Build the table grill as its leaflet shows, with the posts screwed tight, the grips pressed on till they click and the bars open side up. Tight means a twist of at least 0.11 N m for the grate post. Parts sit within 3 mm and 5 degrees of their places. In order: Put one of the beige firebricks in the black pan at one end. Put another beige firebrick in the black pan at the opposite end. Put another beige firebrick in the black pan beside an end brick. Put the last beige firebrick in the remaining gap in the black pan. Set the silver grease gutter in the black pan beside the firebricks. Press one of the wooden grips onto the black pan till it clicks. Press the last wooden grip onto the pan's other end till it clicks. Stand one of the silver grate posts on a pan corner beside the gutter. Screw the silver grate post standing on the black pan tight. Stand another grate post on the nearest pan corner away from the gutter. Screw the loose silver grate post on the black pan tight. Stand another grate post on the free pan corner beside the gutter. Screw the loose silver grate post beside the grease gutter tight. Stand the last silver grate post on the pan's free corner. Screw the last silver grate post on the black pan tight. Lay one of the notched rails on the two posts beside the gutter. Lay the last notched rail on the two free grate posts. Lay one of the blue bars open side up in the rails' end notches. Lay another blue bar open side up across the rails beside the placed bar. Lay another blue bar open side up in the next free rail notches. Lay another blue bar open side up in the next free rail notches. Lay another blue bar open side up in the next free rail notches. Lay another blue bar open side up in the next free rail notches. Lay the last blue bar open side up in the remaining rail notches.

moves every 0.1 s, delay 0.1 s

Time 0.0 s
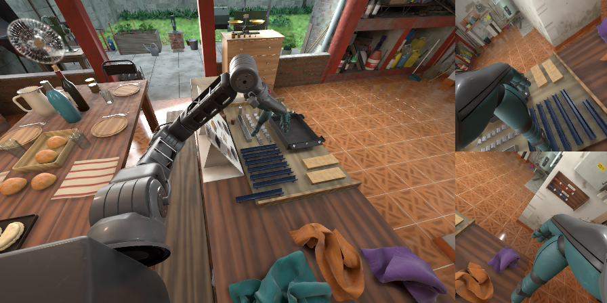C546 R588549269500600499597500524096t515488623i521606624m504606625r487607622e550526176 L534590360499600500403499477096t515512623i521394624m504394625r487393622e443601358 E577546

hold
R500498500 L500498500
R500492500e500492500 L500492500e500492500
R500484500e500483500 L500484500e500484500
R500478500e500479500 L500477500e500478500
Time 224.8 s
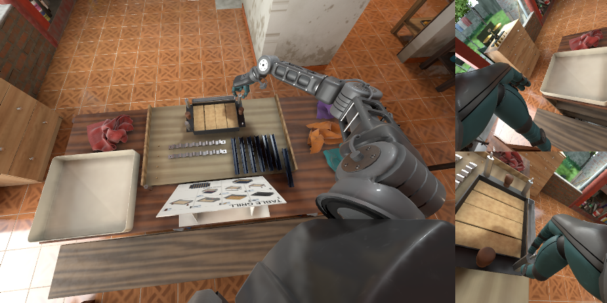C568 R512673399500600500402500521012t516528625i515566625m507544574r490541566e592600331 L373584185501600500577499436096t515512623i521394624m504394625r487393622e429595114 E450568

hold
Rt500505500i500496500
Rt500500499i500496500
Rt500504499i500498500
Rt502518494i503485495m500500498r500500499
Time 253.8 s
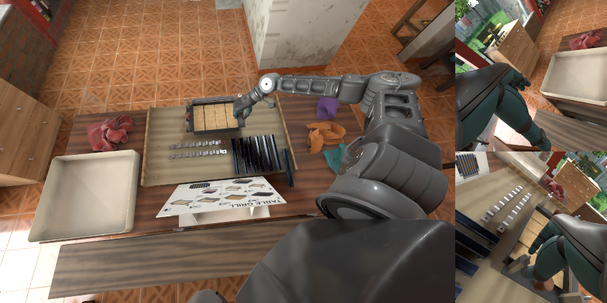C568 R513673365500600500401500486016t513523625i515567625m506544574r490540566e606588329 L373584185501600500577499436096t515512623i521394624m504394625r487393622e429595114 E450568

R509501481t504506499
R514501486t506508499
R516500499
R515499510t500501500
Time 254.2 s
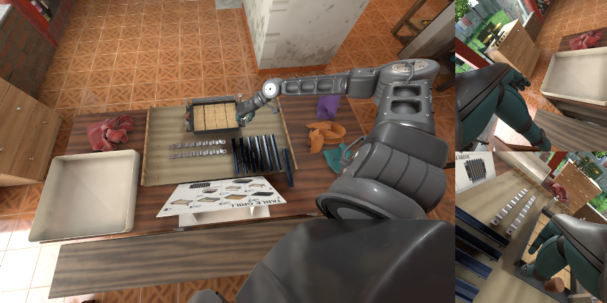C568 R518674360500600500401500486011t516529624i515567625m506544574r490540566e608578330 L373584185501600500577499436096t515512623i521394624m504394625r487393622e429595114 E450568

R508500516t499499500
R500500520
R493500522i500496499
R488500514i500492498
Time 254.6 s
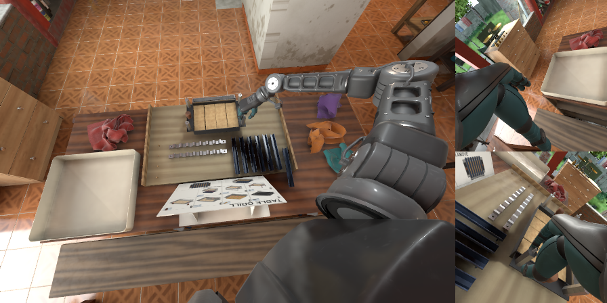C568 R519673367500600500401500486013t515528624i515569626m506544574r490540566e608584329 L373584185501600500577499436096t515512623i521394624m504394625r487393622e429595114 E450568

R483500499i500495499
R484500490i500499500
R492500485
R500500481t501500500i500501500
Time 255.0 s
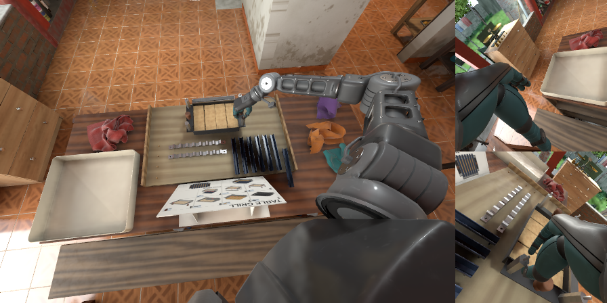C568 R513673365500600500401500486014t513525624i515566625m506544574r490540566e606589329 L373584185501600500577499436096t515512623i521394624m504394625r487393622e429595114 E450568

R508501481t505503500
R514501485t508506500
R516500499t505506500
R515499511t501501500
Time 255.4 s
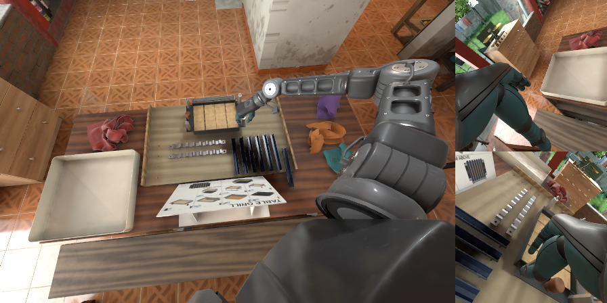C568 R517674359500600500401500486013t516527624i515566625m506544574r490540566e608580329 L373584185501600500577499436096t515512623i521394624m504394625r487393622e429595114 E450568

R508500516t499500500
R500500519t499499500
R493500521i499496500
R488500514i499492499
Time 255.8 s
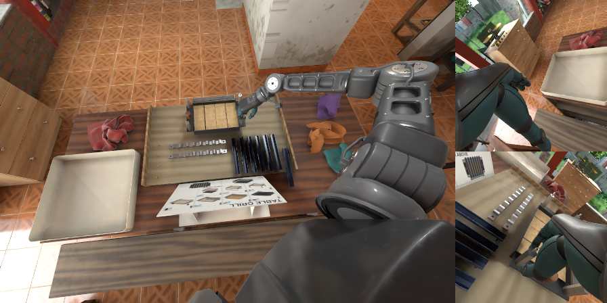C568 R518673367500600500401500486014t516528624i515570626m506544574r490540566e608584329 L373584185501600500577499436096t515512623i521394624m504394625r487393622e429595114 E450568

R484501500
R484501490i500499500
R491500484
R500500480t500501500i500501500
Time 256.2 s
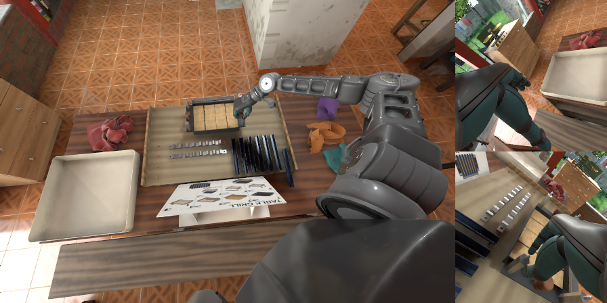C568 R513673365500600500401500486016t511524625i515566625m506544574r490540566e606588329 L373584185501600500577499436096t515512623i521394624m504394625r487393622e429595114 E450568

R508500481
R514500486t507507499
R516500499
R515500511t501501500
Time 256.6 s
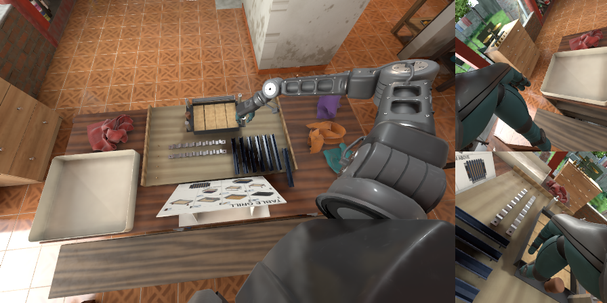C568 R517673359500600500401500486012t515527624i515566625m506544574r490540566e608580329 L373584185501600500577499436096t515512623i521394624m504394625r487393622e429595114 E450568

R508500516
R500500519t499499500
R493499517i499496500
R489500508i499492499
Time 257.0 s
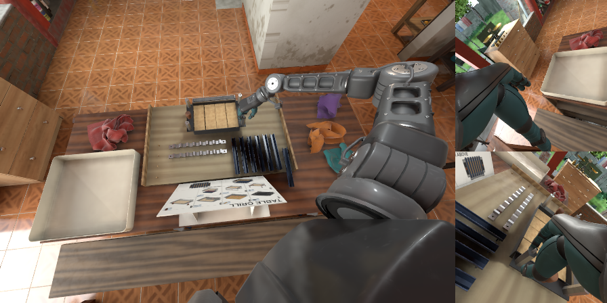C568 R519673366499600500401499486015t515527624i515572626m506544575r490540566e608581329 L373584185501600500577499436096t515512623i521394624m504394625r487393622e429595114 E450568

R491501500i500494499
Ri500499499
Ri500501500
hold
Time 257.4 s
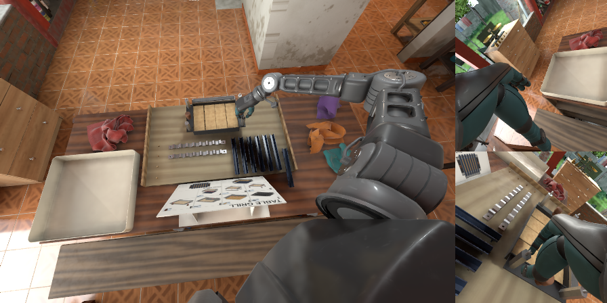C568 R516674366500600500401500486012t515527624i515565625m506544574r490540566e607587329 L373584185501600500577499436096t515512623i521394624m504394625r487393622e429595114 E450568

R499500499
R493500499
R488500496
R491500489
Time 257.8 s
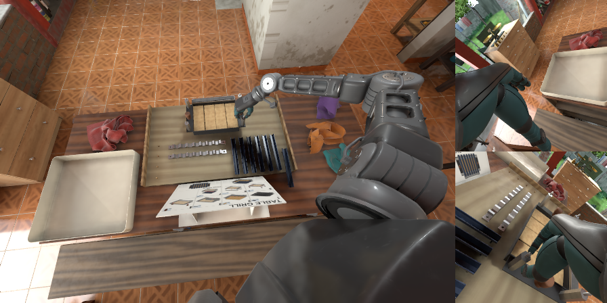C568 R514674366500600500401500486013t515527624i515566625m506544574r490540566e606588328 L373584185501600500577499436096t515512623i521394624m504394625r487393622e429595114 E450568

R499500482t501502500
R508500482t504505500
R514501486t507508500
R516500499
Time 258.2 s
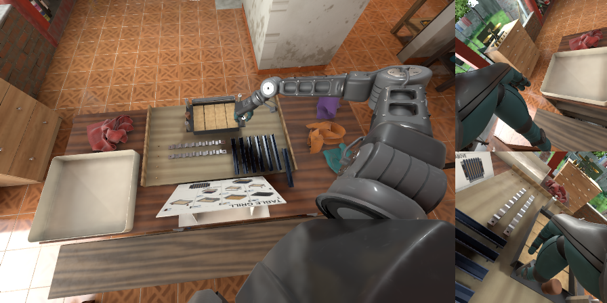C568 R516674359500600500401500486013t515527625i515566625m506544575r490540566e608581329 L373584185501600500577499436096t515512623i521394624m504394625r487393622e429595114 E450568

R515499510t501501500
R508500516t499499500e499500501
R501501519
R493500521
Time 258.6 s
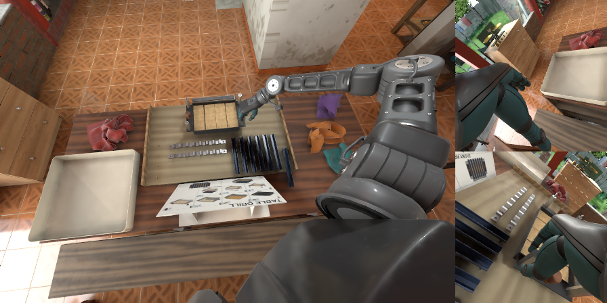C568 R520673363499600499401499486014t516528625i516571626m506544575r490540566e608578330 L373583185501600499577499436096t515512623i521394624m504394625r487393622e429595114 E450568

R488500514i499492499
R483500500
R484500490i500499500
R491500484
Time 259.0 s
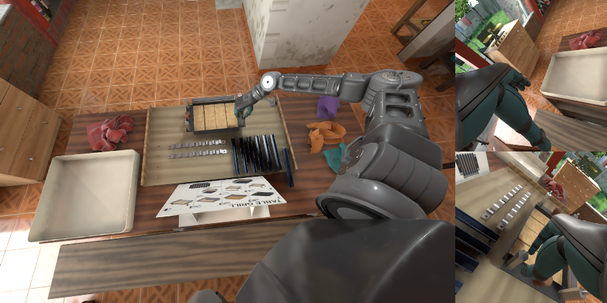C568 R514673367500600500401500486012t515527625i515565625m506544574r490540566e606588329 L373583185501600500577499436096t515512623i521394624m504394625r487393622e429595114 E450568

R500500481
R508501485
R512501493t508507499
R508500504t506507499
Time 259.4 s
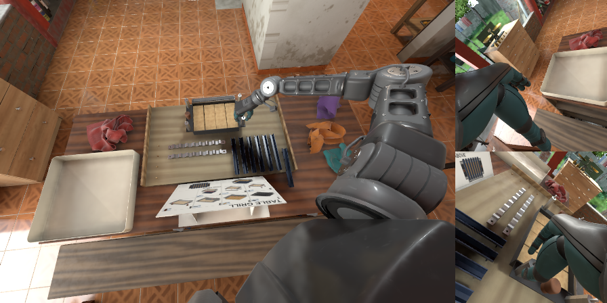C568 R515673361500600500401500486015t513525625i515566626m506544574r490540566e607583329 L373584185501600500577499436096t515512623i521394624m504394625r487393622e429595114 E450568

R502499509t501502500
R500500506t499499500
hold
hold
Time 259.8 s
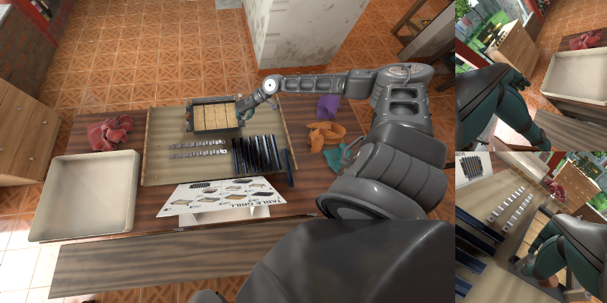C568 R517673364500600500401500486012t516528624i515566626m506544574r490540566e608583329 L373584185501600500577499436096t515512623i521394624m504394625r487393622e429595114 E450568

R500500500t499505500i500494500
hold
Ri501494500
Rt500502500i500499499
